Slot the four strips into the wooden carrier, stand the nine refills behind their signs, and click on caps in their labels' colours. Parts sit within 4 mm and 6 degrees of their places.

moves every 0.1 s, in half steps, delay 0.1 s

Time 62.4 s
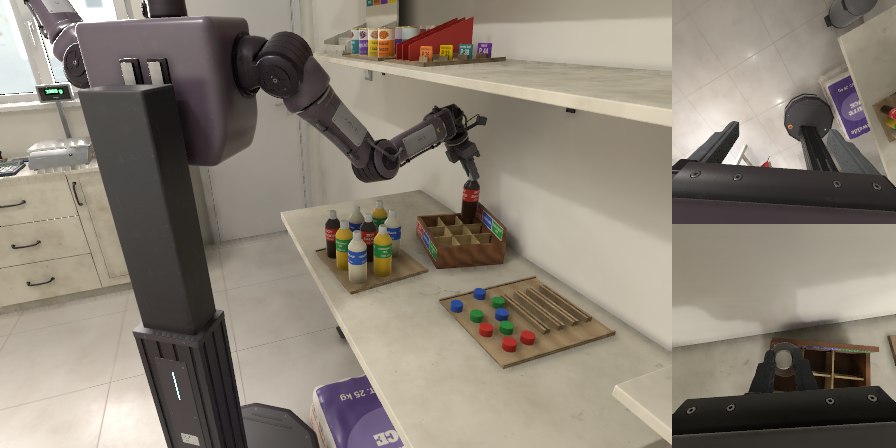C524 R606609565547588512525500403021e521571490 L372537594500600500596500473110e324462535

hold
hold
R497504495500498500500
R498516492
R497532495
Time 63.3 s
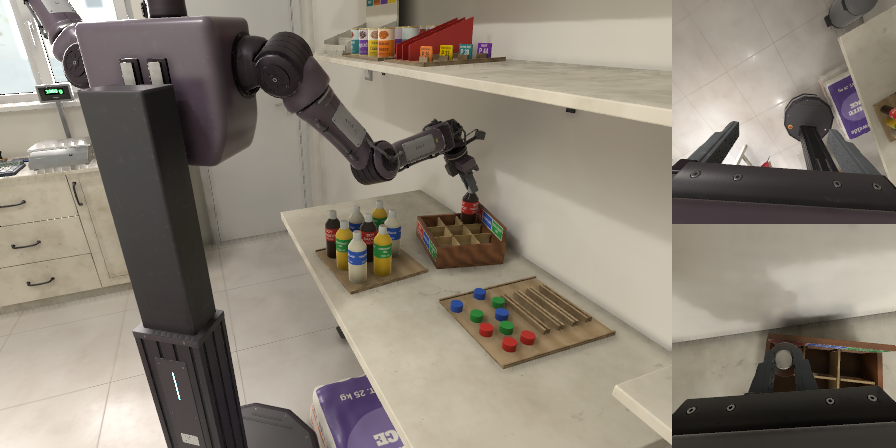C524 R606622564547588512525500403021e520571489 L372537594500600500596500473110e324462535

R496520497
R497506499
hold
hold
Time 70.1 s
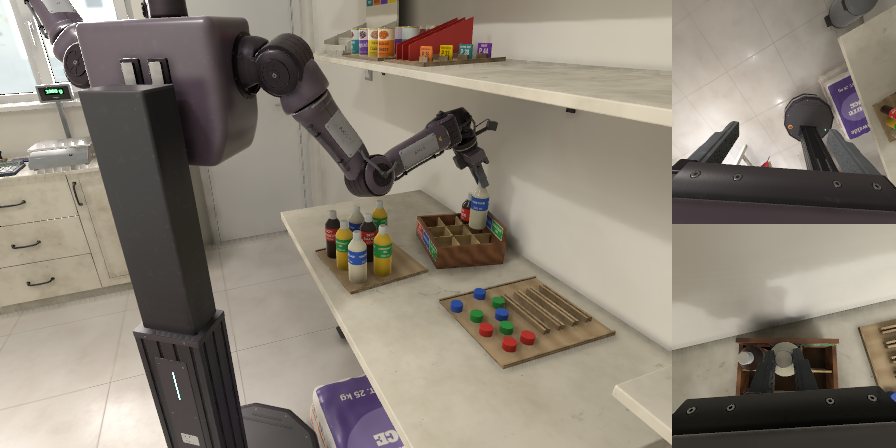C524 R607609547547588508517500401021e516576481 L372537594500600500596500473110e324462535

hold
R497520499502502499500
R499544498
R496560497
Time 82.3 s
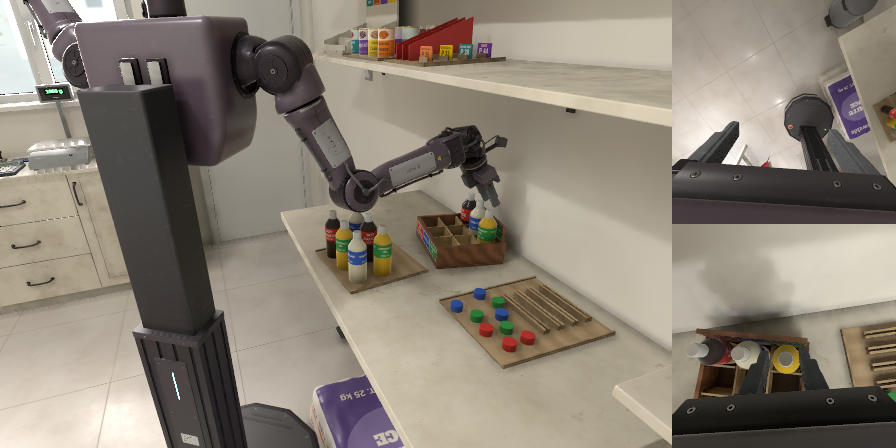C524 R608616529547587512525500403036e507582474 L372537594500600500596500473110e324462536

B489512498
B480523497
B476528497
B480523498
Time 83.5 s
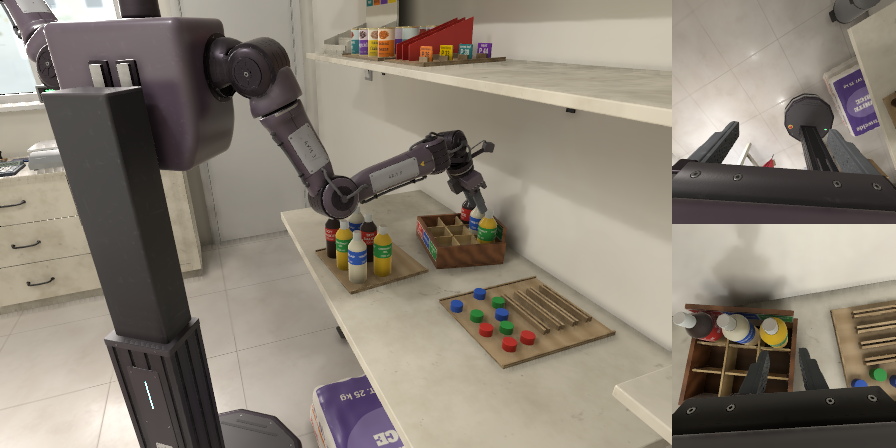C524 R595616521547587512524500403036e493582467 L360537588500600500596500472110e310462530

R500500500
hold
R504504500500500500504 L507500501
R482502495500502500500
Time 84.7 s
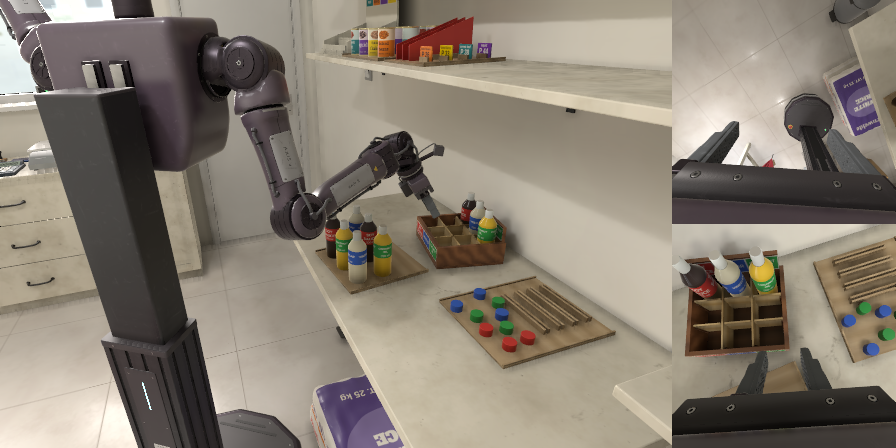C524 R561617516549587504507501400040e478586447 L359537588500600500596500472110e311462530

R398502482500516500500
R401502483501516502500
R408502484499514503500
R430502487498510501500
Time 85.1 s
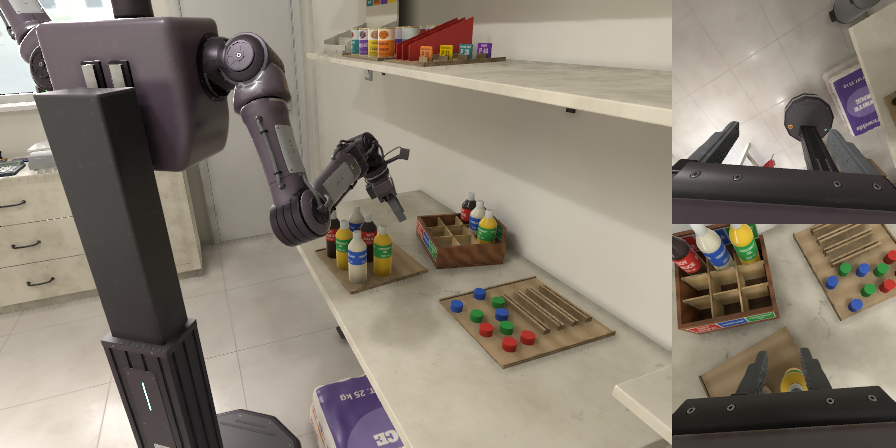C524 R539617513548588498495500400040e481579431 L359537588500600500596500472110e311462530

R454502491500506500500
R477502493500504500500
hold
R499500498
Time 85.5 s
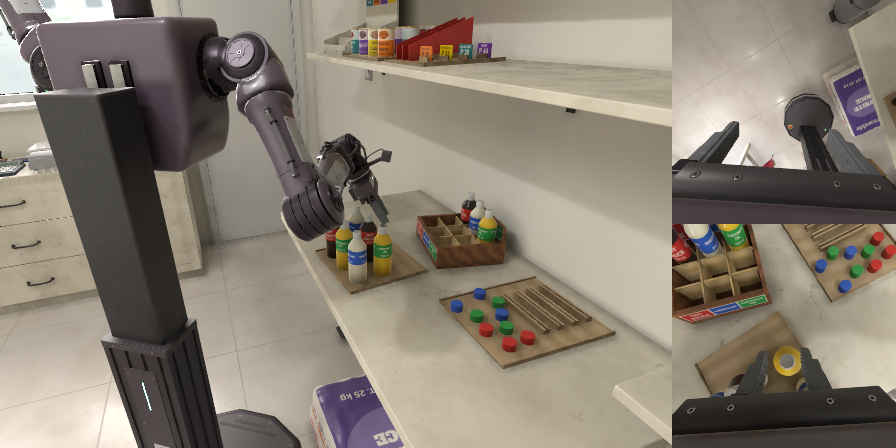C524 R530618511548587495490500400040e487572425 L359537588500600500596500472110e311462530

hold
hold
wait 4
R496516495
R493534494
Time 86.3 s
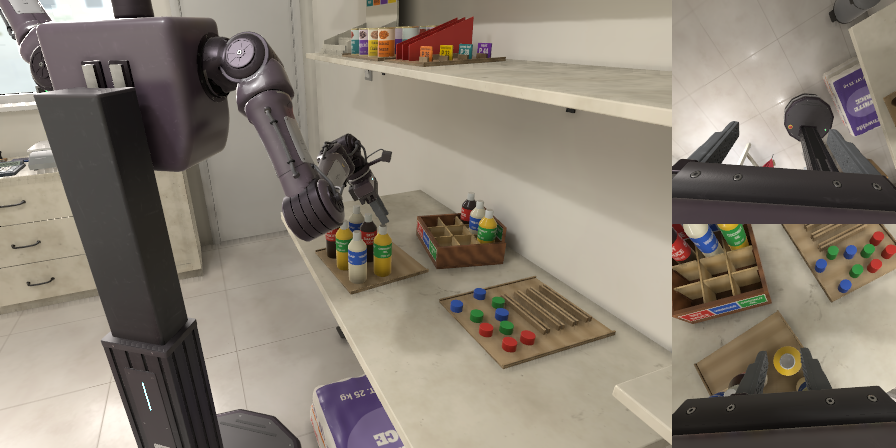C524 R530618511548588495490500400040e487573425 L359537588500600500596500472110e311462530

R496536495
R498530496
R498518496
hold
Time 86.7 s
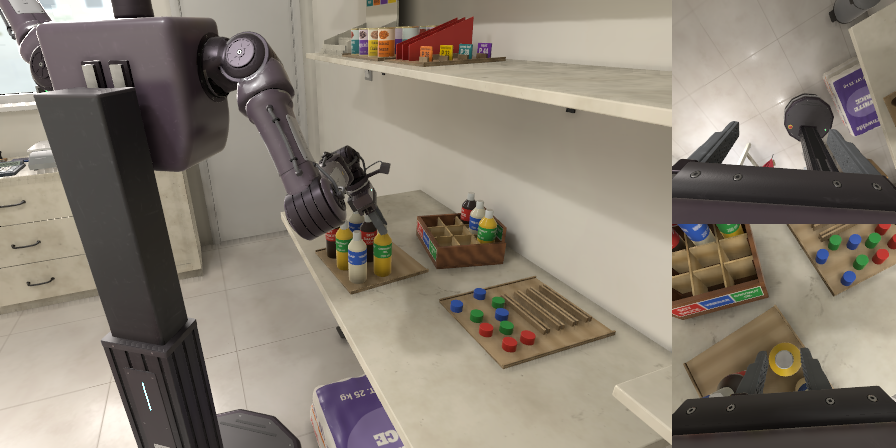C524 R529626510548587495490500400040e488572424 L359537588500600500596500472110e311462530

R499500498
R499500498500500500460
hold
hold
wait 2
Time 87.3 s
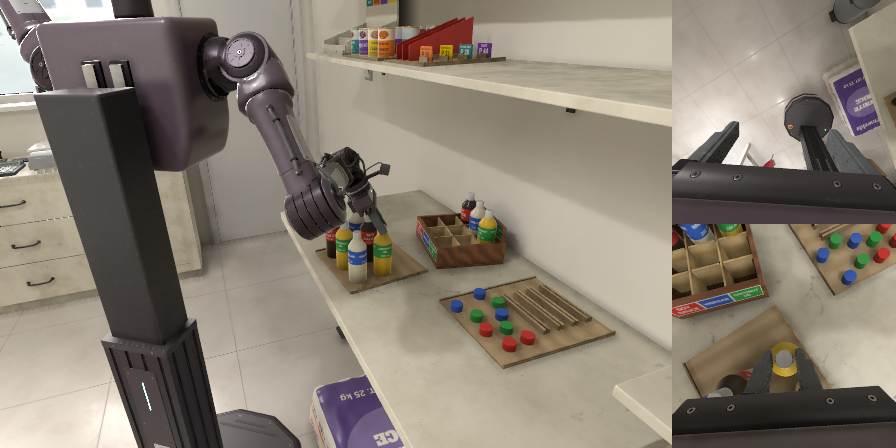C524 R529626511548587495490500400021e488572424 L359537588500600500596500472110e311462530

R499498498
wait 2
R507480501
R520462504500498500500
R538454511500496500500
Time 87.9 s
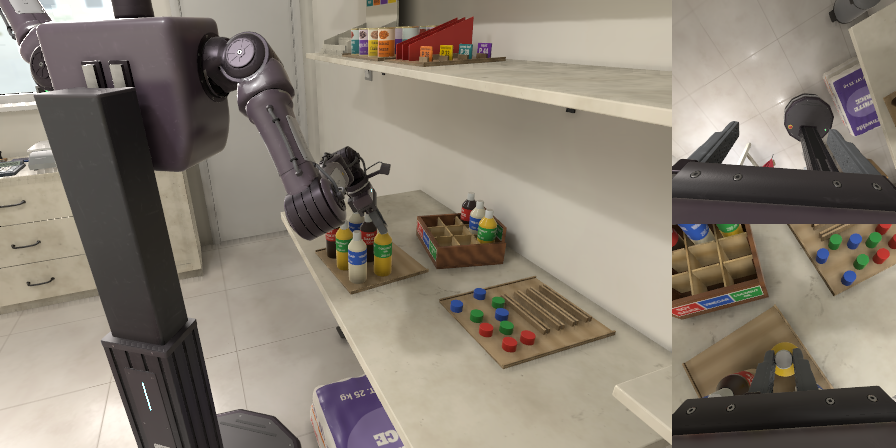C524 R530625511548588495490500400021e488572425 L359537588500600500596500472110e311462530

R555454514500496500500
R576456519502494499500
R586460523502494499500
R591464523500494500500
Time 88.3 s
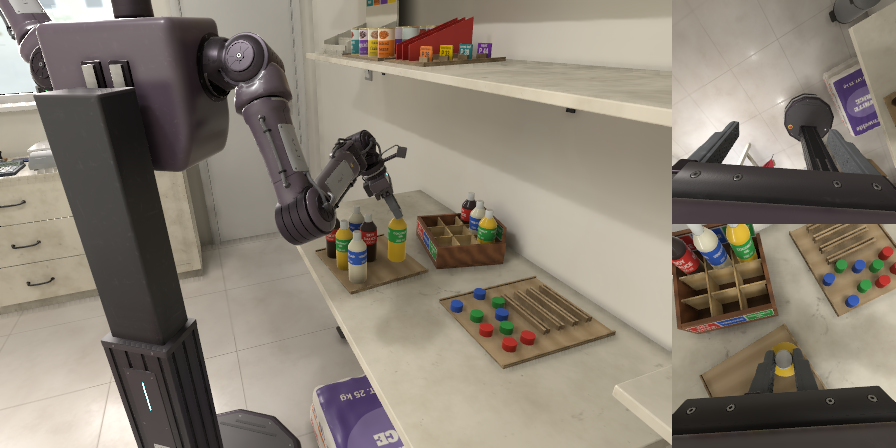C524 R542615514548588497494500400021e482579433 L359537588500600500596500472110e311462530

R593466523499492498500
R593474524501492497500
R593484524502492499500
R596492525502492499500
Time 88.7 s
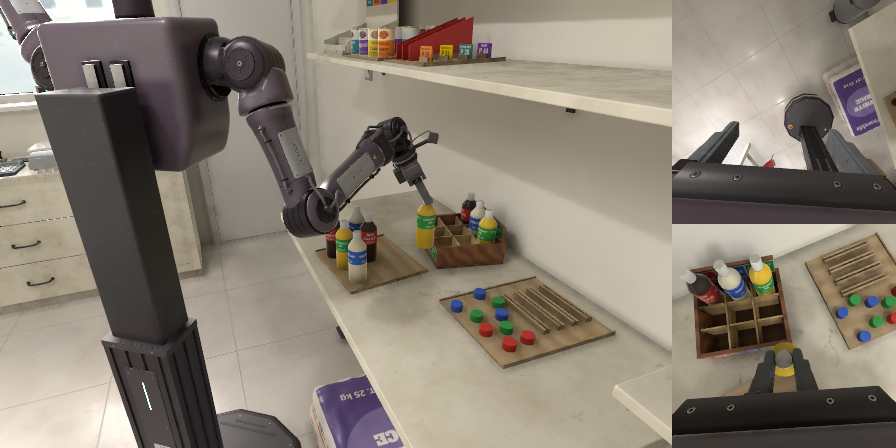C524 R563609520548588499499500400021e485584450 L360537588500600500596500472110e311462530

R596494525501492497500
R591496523499492498500
R581500521499494498500
R561500516501496497500
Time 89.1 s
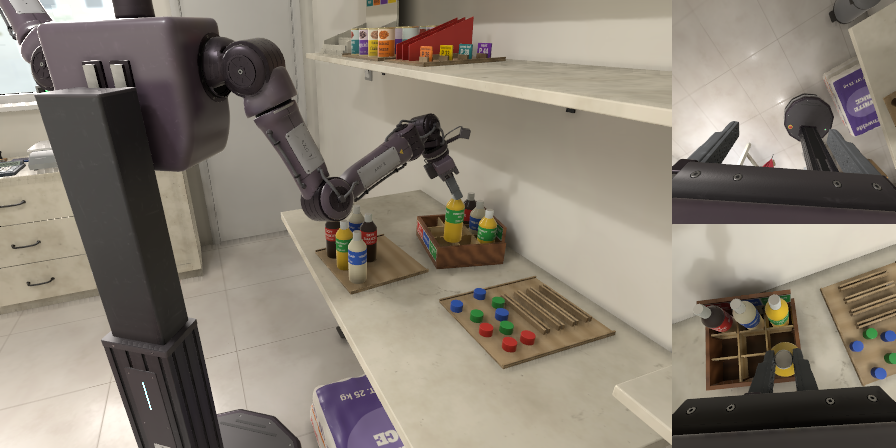C524 R584609525548588502505500400021e493582464 L360537588500600500596500472110e311462530

R537498509502496499500
R516496501
hold
hold
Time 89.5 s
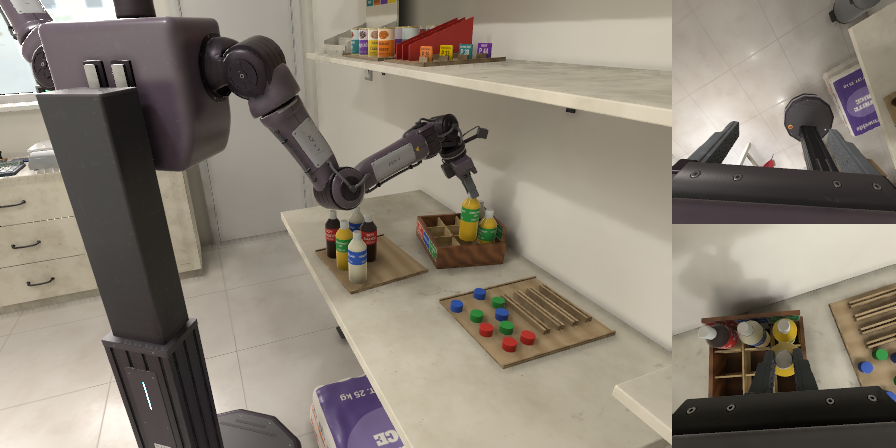C524 R594609528547588504508500400021e498579470 L360537588500600500596500472110e311462530

R497496499
R497498499
R496506500
R493516499
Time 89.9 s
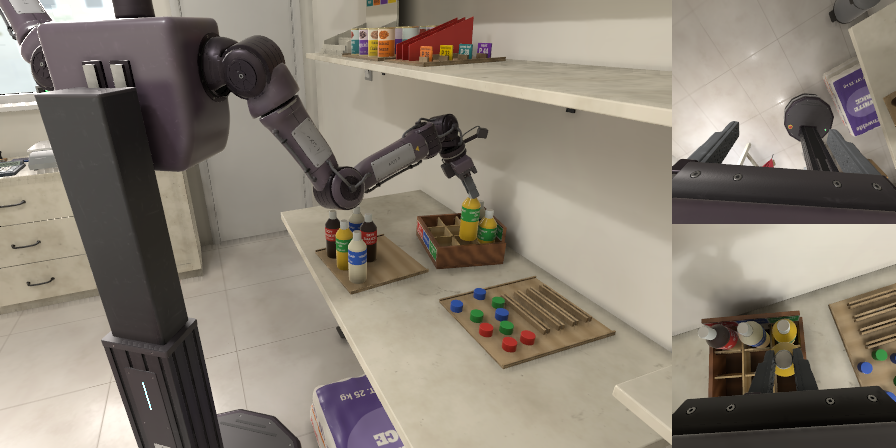C524 R594609528548588504508500400021e499579470 L360537588500600500596500472110e311462530

R492532497
R495544498e502500490
R496550497e505498491
R498546496e501500497
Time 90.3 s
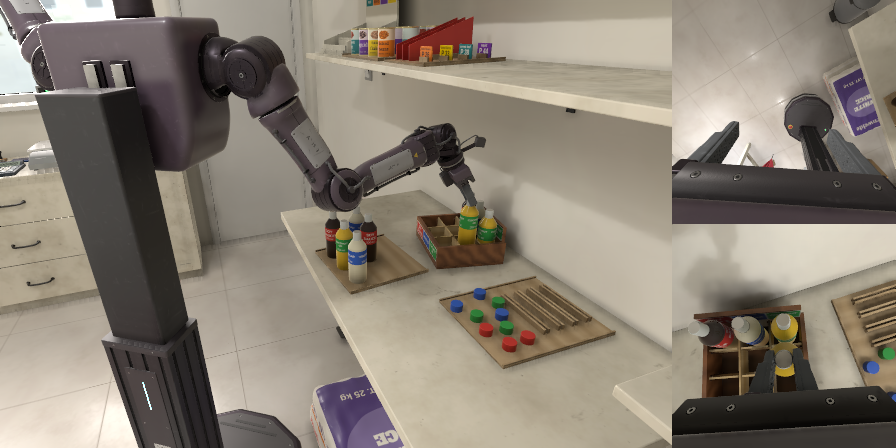C524 R594617528548588504508500400021e498580468 L360537588500600500596500472110e311462530

R497534499
R497522499
hold
hold
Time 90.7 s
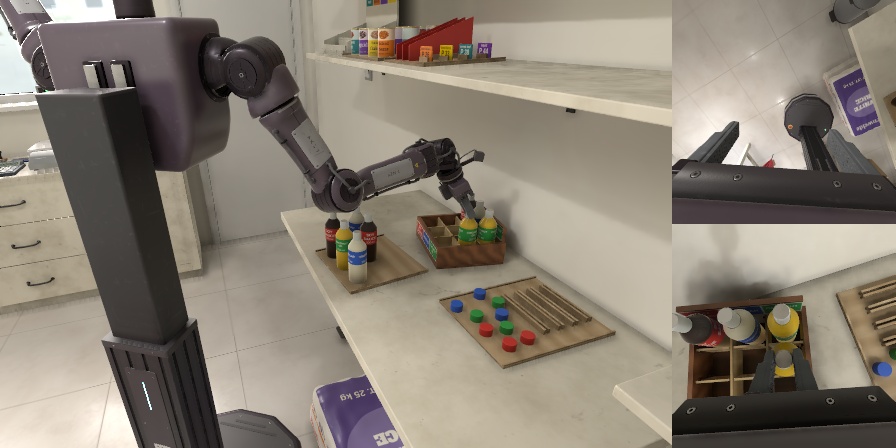C524 R594626528548588504508500400021e498580468 L360537588500600500596500472110e311462530

hold
hold
R496500497500500500515
hold
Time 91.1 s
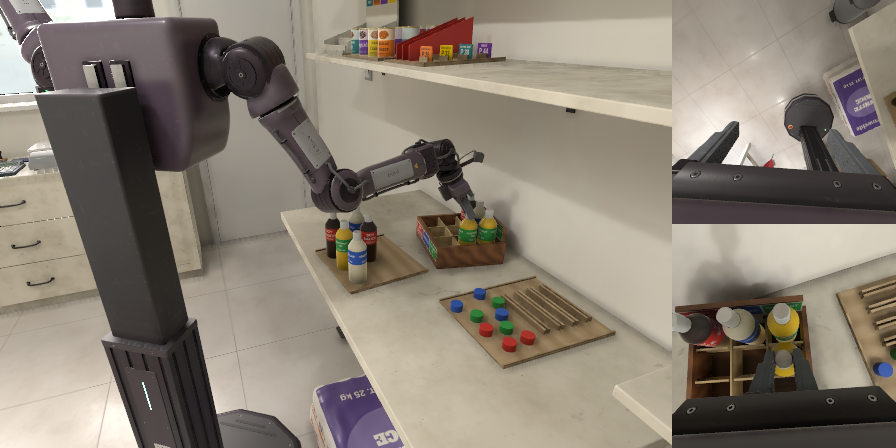C524 R594626528548588504508500400021e498580468 L360537588500600500596500472110e311462530

hold
hold
hold
hold
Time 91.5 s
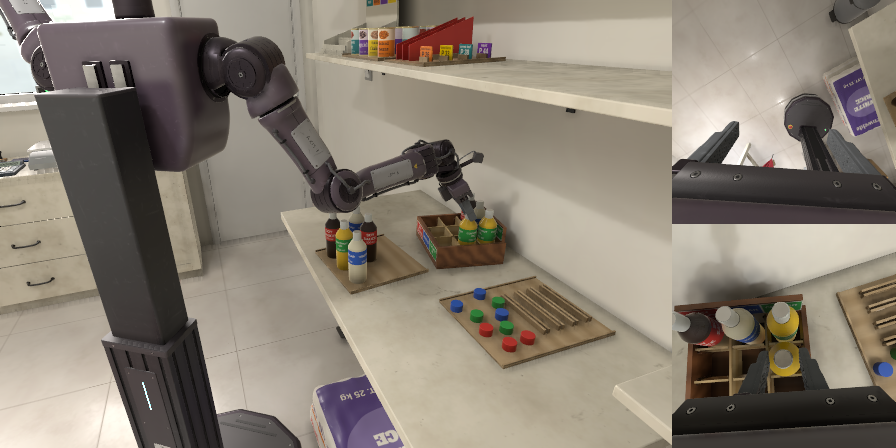C524 R594626528548588504508500400036e497580467 L359537588500600500596500472110e311462530

R497494499
R493476499
R487458500
R467458500
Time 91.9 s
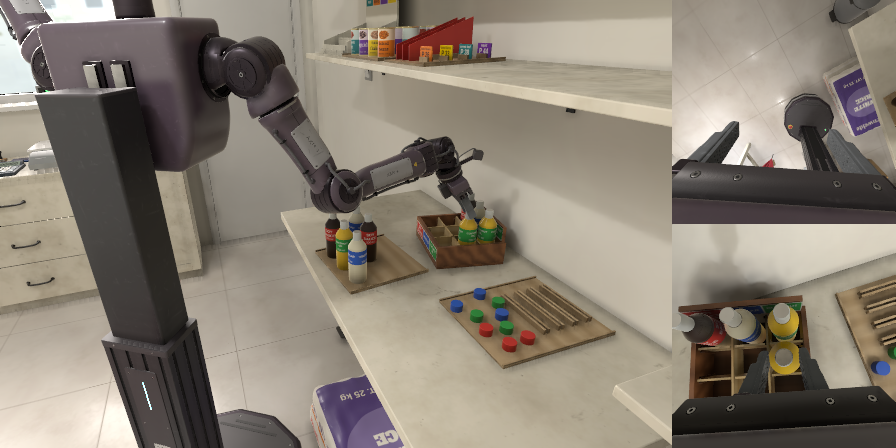C524 R593623528548588504508500400036e497580467 L360537588500600500596500472110e311462530

R445470500500498500504
R419484501
R397492502500496500500
R389496504
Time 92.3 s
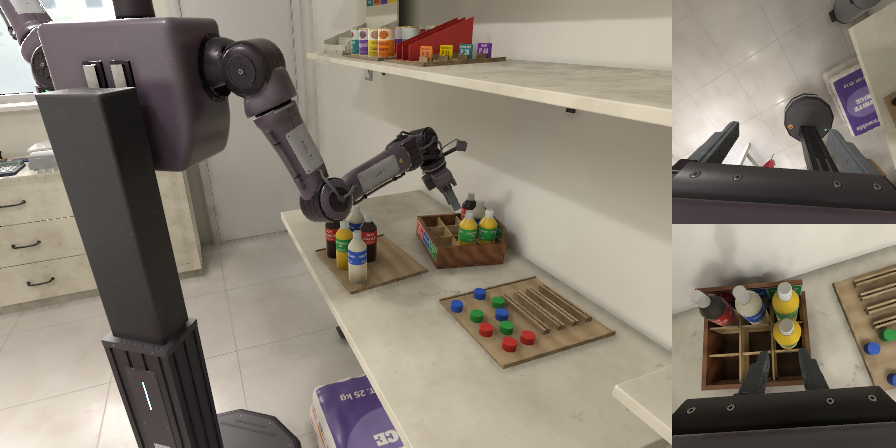C524 R576617529548588505510500401036e489584460 L360537588500600500596500472110e311462530

R387498505500496500500
R387500505500496500500
R389502504500496500500
R391500503
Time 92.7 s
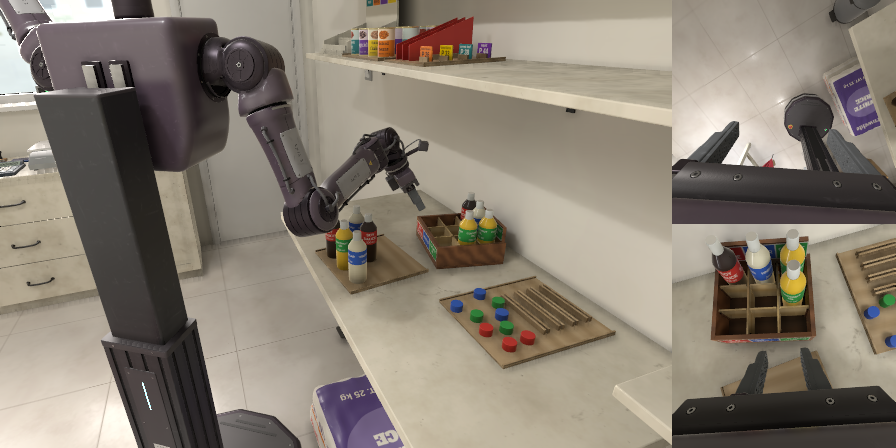C524 R554617530548587506513500401040e484585450 L359537588500600500596500472110e311462530

R391500503500496500500
R393500502500496500500
R402500502500496500500
R426500502
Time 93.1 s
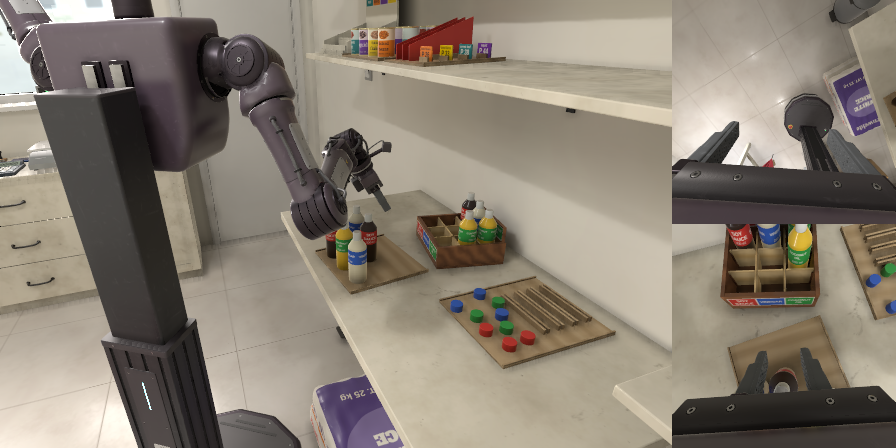C524 R530617531549587508515500401040e489579439 L359537588500600500596500472110e311462530

R452502501
R478500500
hold
R499498498
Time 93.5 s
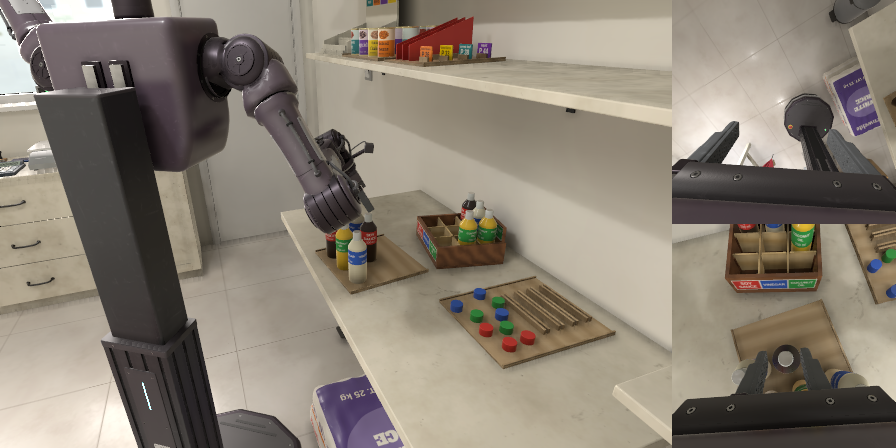C524 R521617532548587508516500401040e496575437 L359537588500600500596500472110e311462530

hold
R499504498
R501522497
R500540496
R500538496498500501500
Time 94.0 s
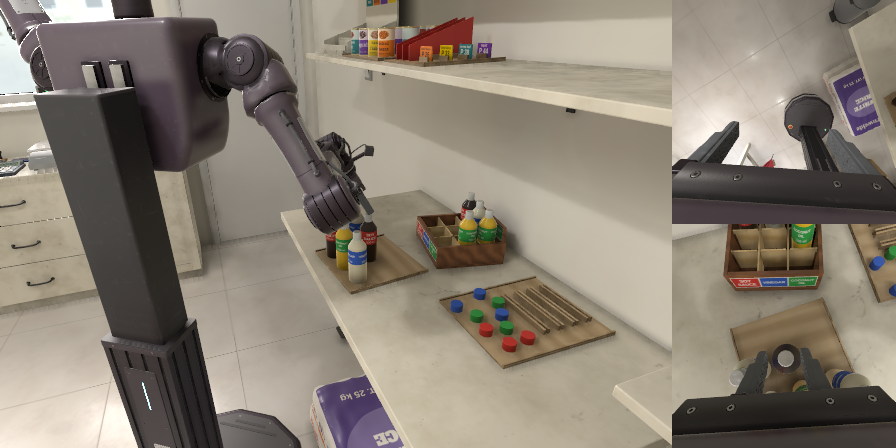C524 R521621532548587508516500401040e495575437 L359537588500600500596500472110e311462530

R501526497
R499512498
hold
hold
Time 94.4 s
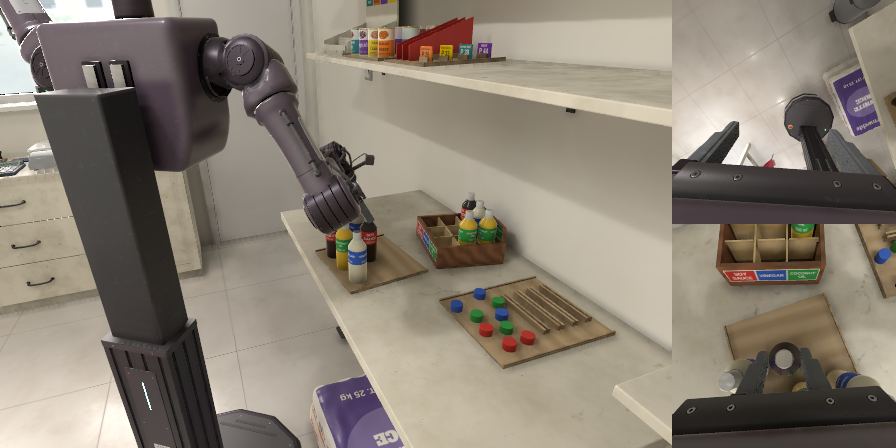C524 R521626532548587507516499401040e495575437 L359537588500600500596500472110e311462530

R499498498500500500460
hold
hold
hold
hold
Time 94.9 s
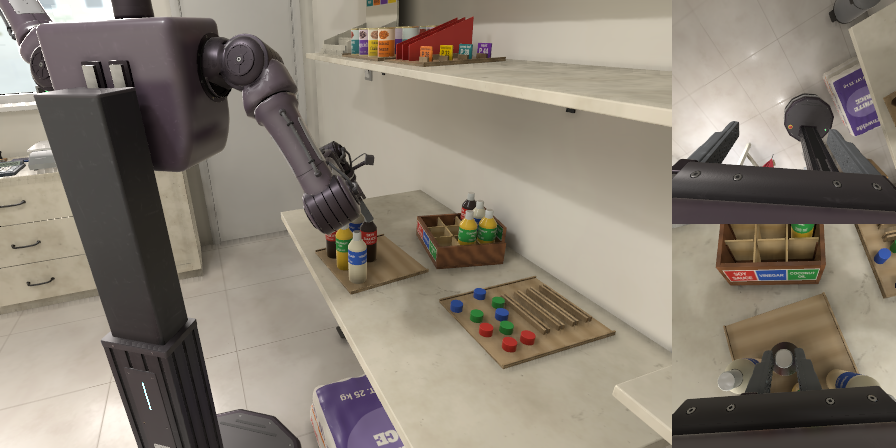C524 R521626532548587507516499401021e495575437 L359537588500600500596500472110e311462530

hold
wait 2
R504482500
R515464504500498500500
R531454514502496499500
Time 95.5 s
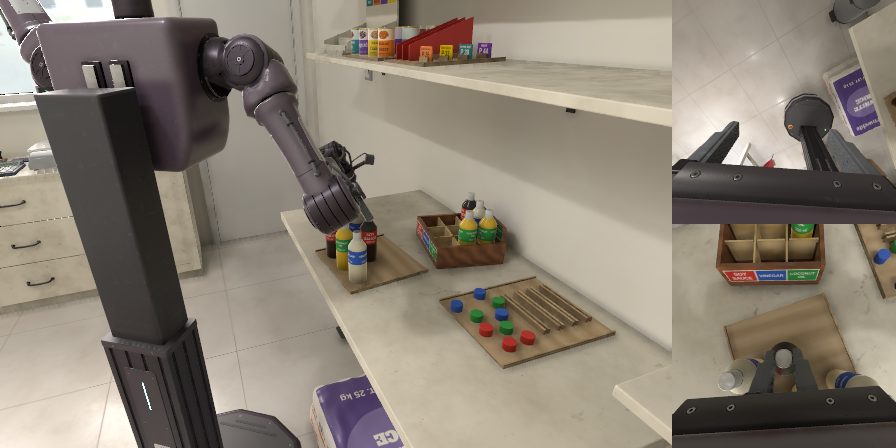C524 R521625532548587507516499401021e495576437 L359537588500600500596500472110e311462530

R548456522502496499500
R567460530500496500500
R582464537500494500500
R587464539502494499500
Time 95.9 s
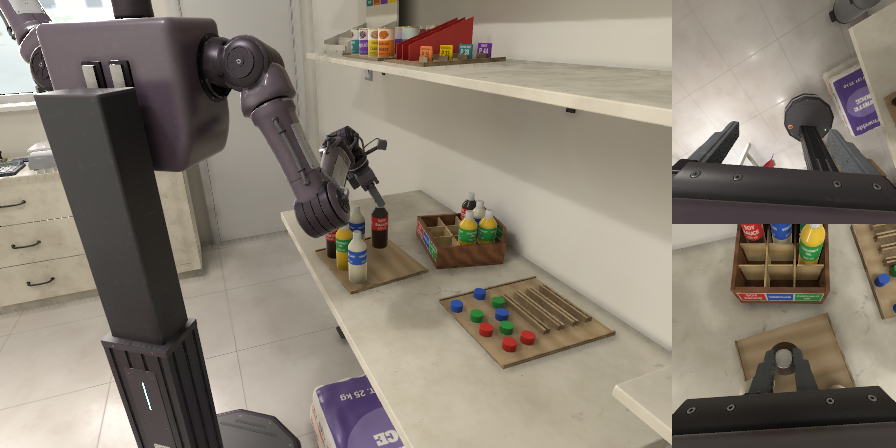C524 R532616536547588509519499402021e490581444 L359537588500600500596500472110e311462530

R587466539502494499500
R587468539502494499500
R587472539502492499500
R590480539499492498500
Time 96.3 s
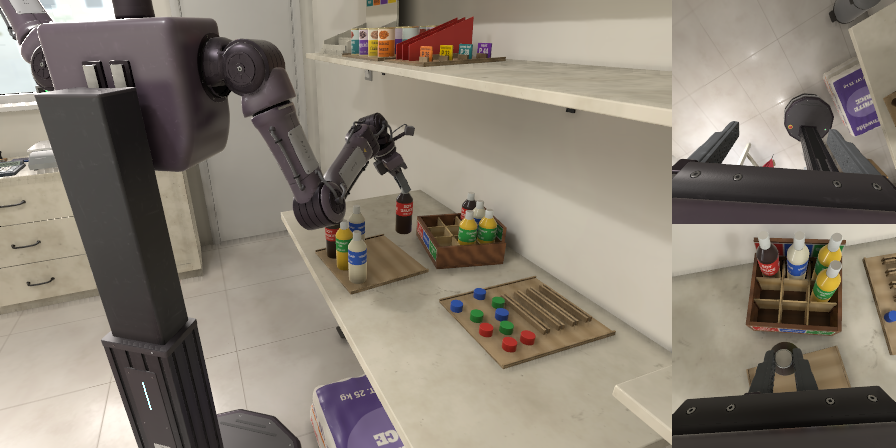C524 R552609546547588511524500403021e489584460 L359537588500600500596500472110e311462530

R590488539499494498500
R592494540502494499500
R590498539502494499500
R586500537501494497500
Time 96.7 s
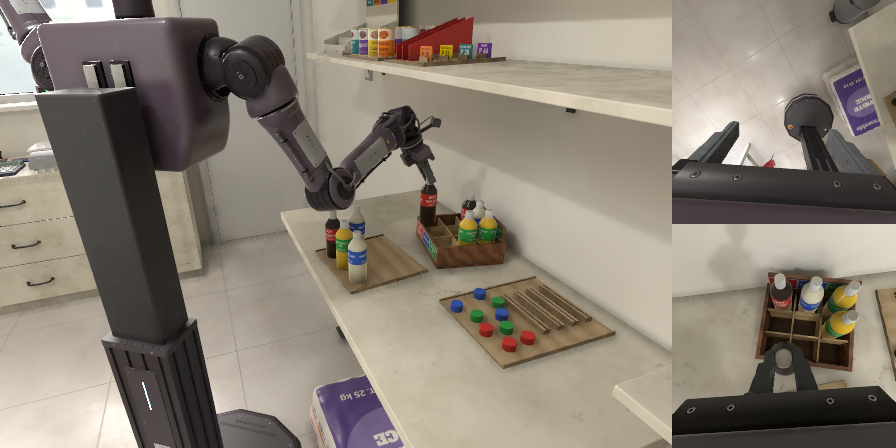C524 R572607555546588514529500404021e495581476 L359537588500600500596500472110e311462530

R577502532501494497500
R558502524
R535500514500498500500
R515496504
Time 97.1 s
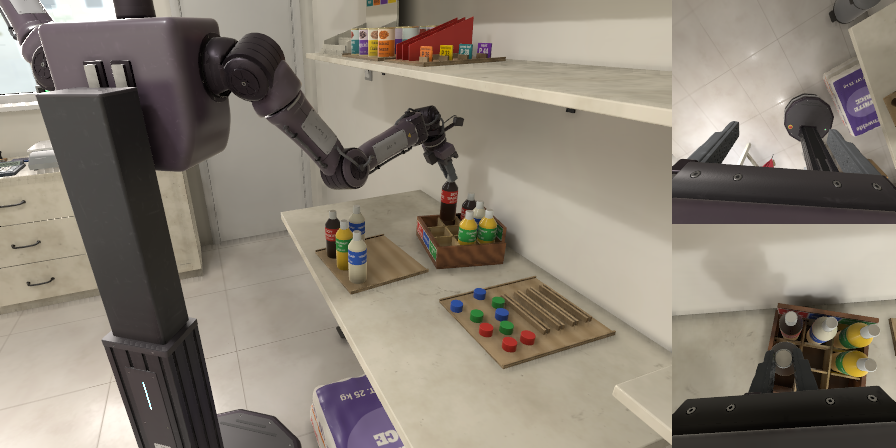C524 R590609563545588516533500406021e504571488 L360537588500600500596500472110e310462530

hold
R498494496501500497500
R498496496
hold
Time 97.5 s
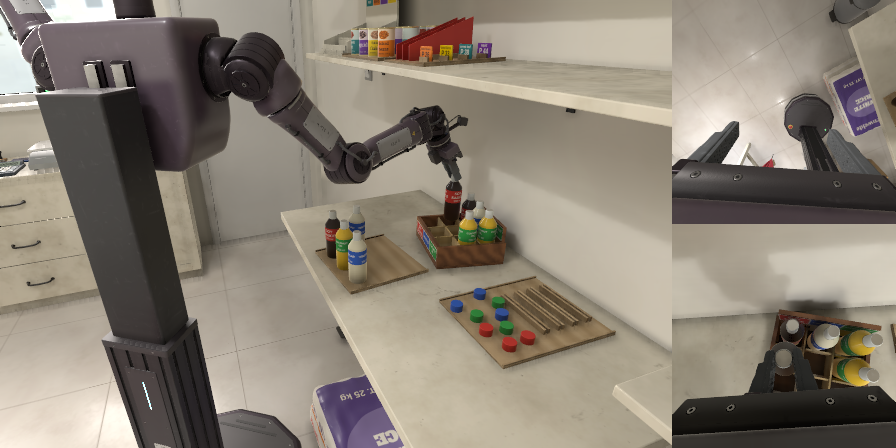C524 R591609563545588516533500406021e504571488 L360537588500600500596500472110e310462530

hold
hold
R495494498
hold
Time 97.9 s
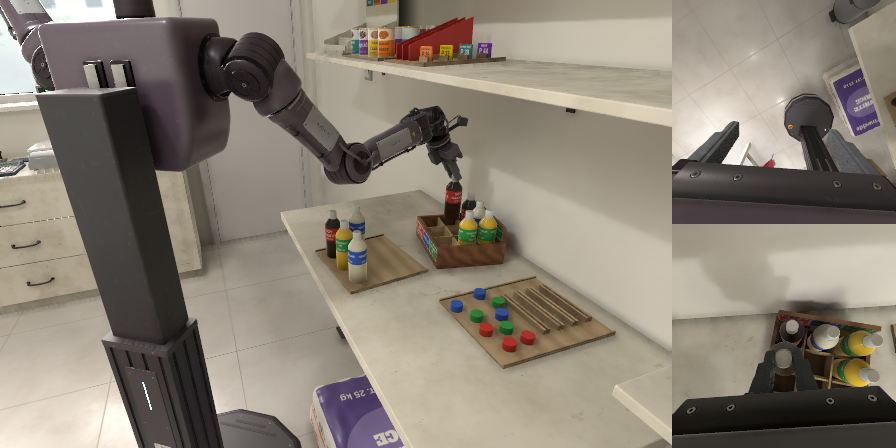C524 R591609563546588516533500406021e504571488 L360537588500600500596500472110e311462530

hold
hold
hold
R496506497501500497500
R496518495503500496500e502502490
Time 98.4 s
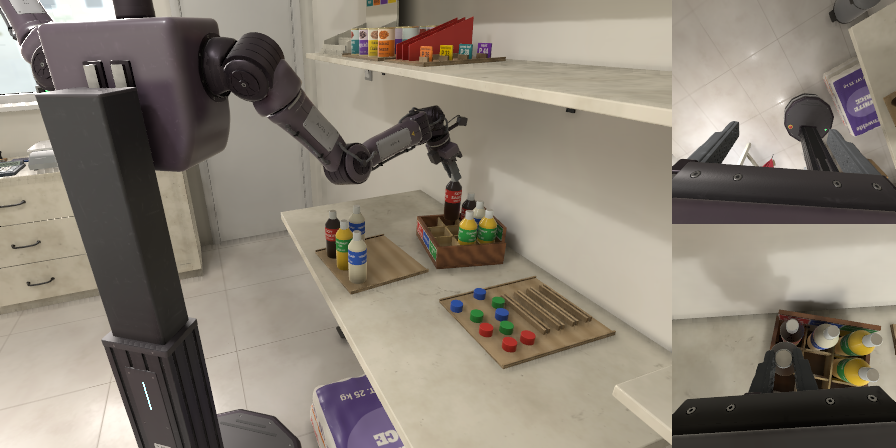C524 R591609563546588516533500406021e504571488 L360537588500600500596500472110e311462530

R496532495
R498542496
R496550497
R497548499
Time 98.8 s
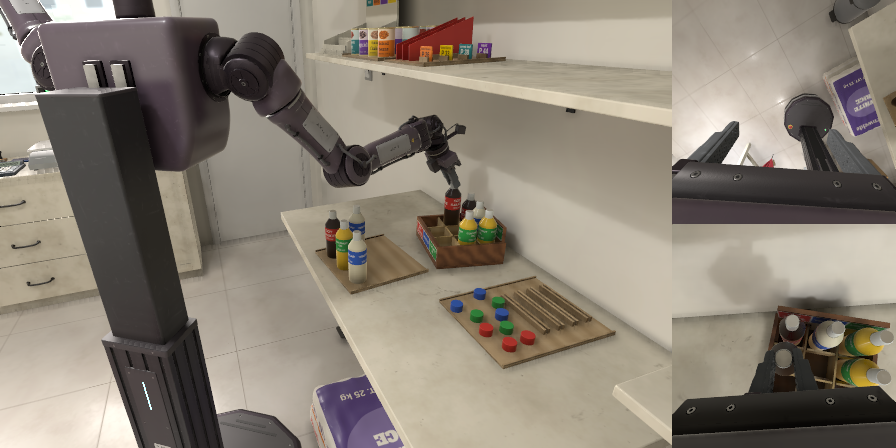C524 R591616563547587517533500406021e504572486 L360537588500600500596500472110e310462530

R497536499
R496520497
R496506497
hold
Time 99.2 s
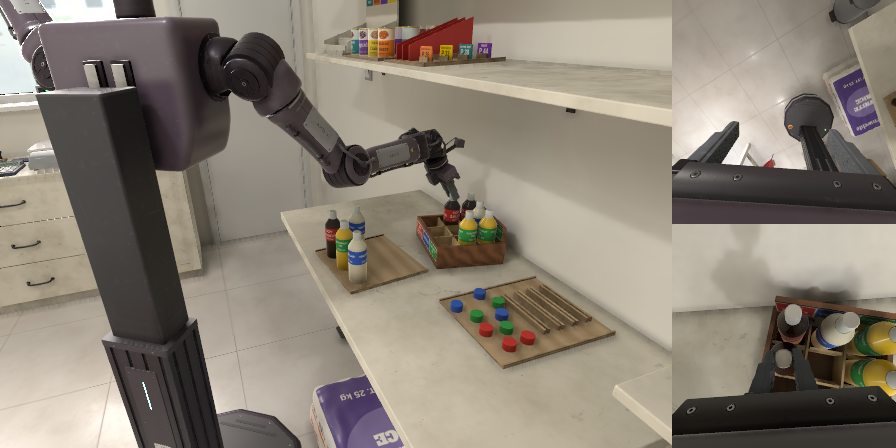C524 R591625563547587517533500406021e503572487 L360537588500600500596500472110e311462530

hold
R496498497500500500500
R496500497500500500515
hold
hold
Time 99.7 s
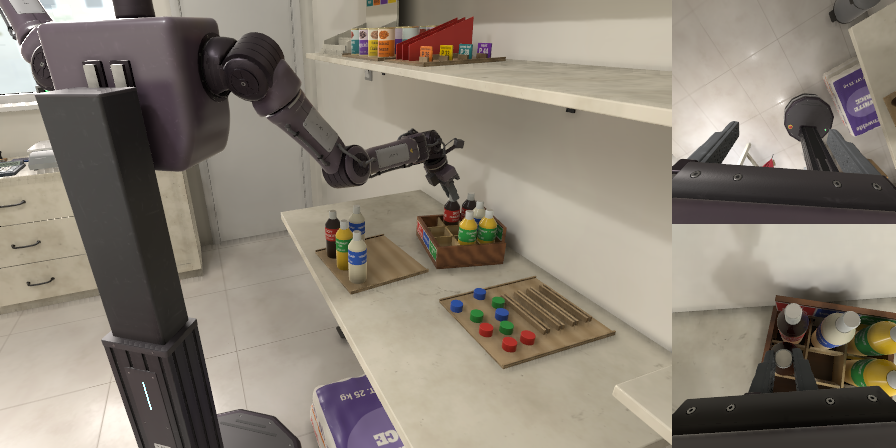C524 R591625563547586517533500406021e503572486 L359537588500600500596500472110e311462530

hold
hold
hold
R497492499
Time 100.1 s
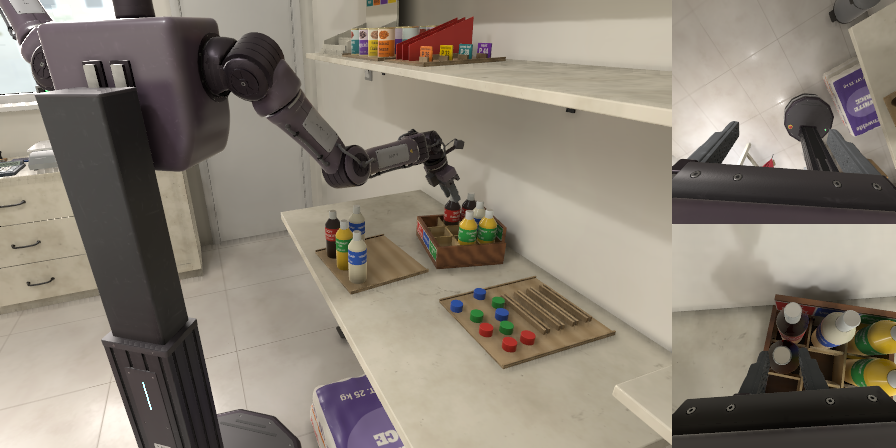C524 R591626563547587517533500406036e503572486 L360537588500600500596500472110e311462530

R494476496
R487460495
R470460492500498500500
R453468489500496500504
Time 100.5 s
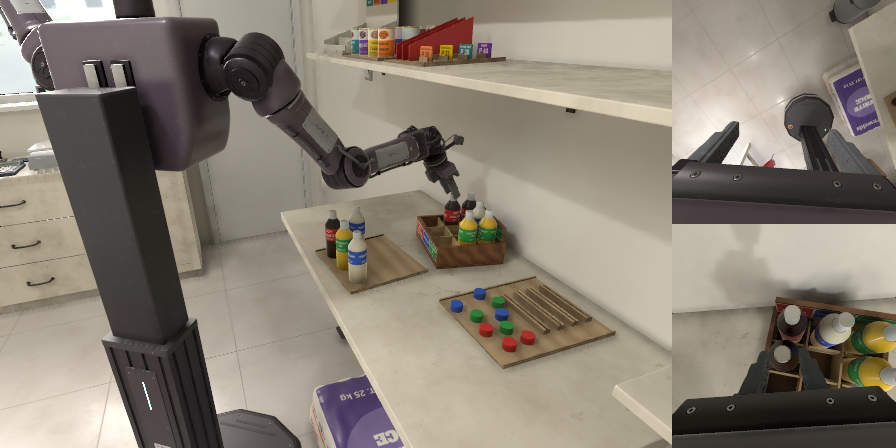C524 R590621563547586517533501406036e503573485 L360537588500600500596500472110e311462530

R428482483500496500500
R408492479498494501500
R397498478498494501500
R395498479500494500500
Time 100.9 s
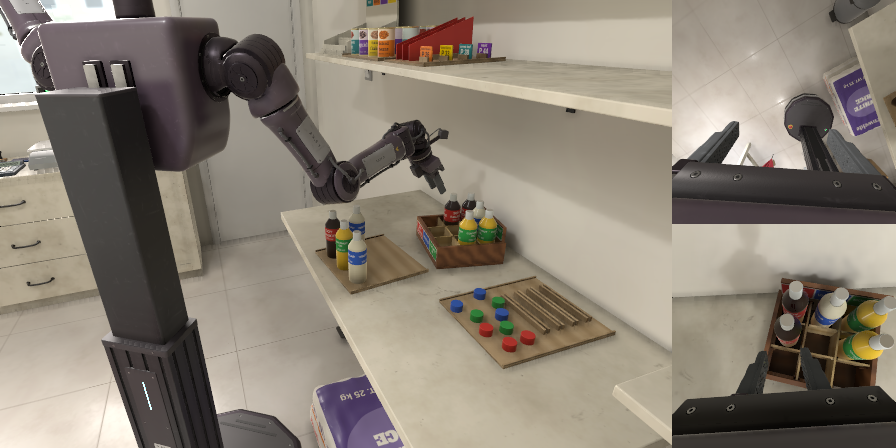C524 R575617560546587518537500407040e495580477 L359537588500600500596500472110e311462530

R397500478500494500500
R396502476499492503500
R396502476499492503500
R397500478500494500500
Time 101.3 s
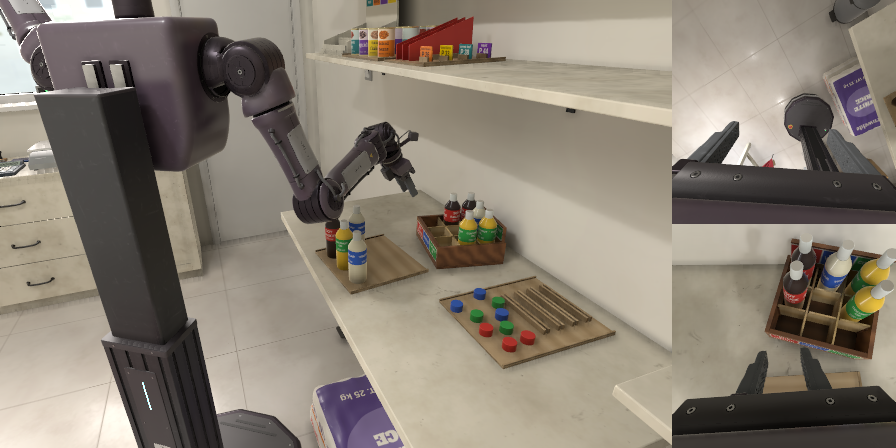C524 R552617555545587521542500409040e486585464 L359537588500600500596500472110e311462530

R397500478500494500500
R397500478499494503500
R401500478499494503500
R413500479498494501500
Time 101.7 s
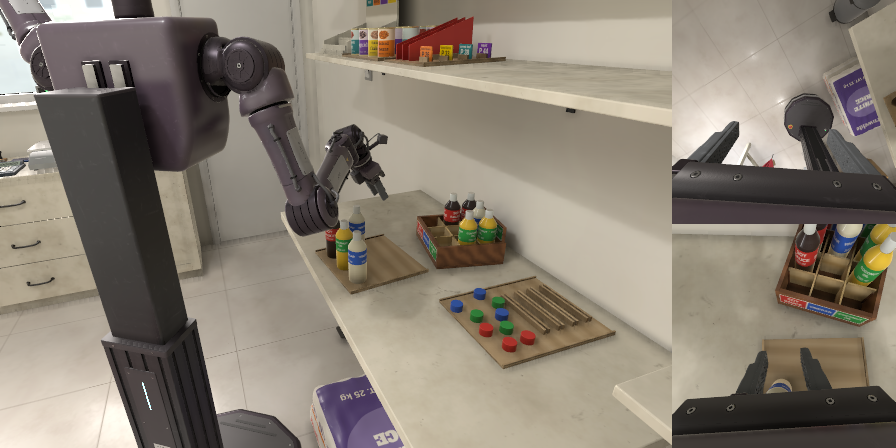C524 R529617551543587523546500411040e485584451 L359537588500600500596500472110e311462530

R435502484
R457502489500496500500
R480500494
R495498498501500502500
